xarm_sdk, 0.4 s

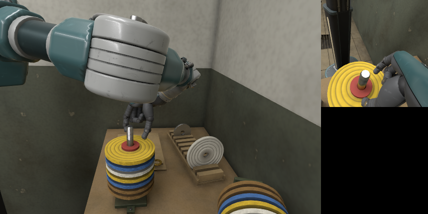R 356 -206 235, -33 -16 -93, -43 90 0, 36, tips 15 12 125, 15 81 125, 7 43 69, -10 40 61, -21 39 55. Base. Camera 135 -718 527, 48 80 -36, 86 -50 4
arm.set_servo_cartesian([356.0, -205.9, 234.7, -179.9, -21.2, -154.5])
arm.set_gripper_position(317)
arm.move_thumb(15.3, 11.6, 124.6)
arm.move_index(15.1, 81.4, 125.4)
arm.move_middle(6.5, 43.5, 69.1)
arm.move_ring(-10.0, 40.2, 60.6)
arm.move_little(-21.2, 39.2, 54.8)
base.move(0.0, 0.0, 0.0)

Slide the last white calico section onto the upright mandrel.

arm.set_servo_cartesian([361.1, -203.8, 240.7, -179.9, -21.2, -154.5])
arm.set_gripper_position(323)
arm.move_thumb(15.5, 11.0, 124.6)
arm.move_index(15.1, 81.3, 125.5)
arm.move_middle(6.5, 43.5, 74.2)
arm.move_ring(-10.1, 40.3, 64.5)
arm.move_little(-20.7, 38.8, 59.7)
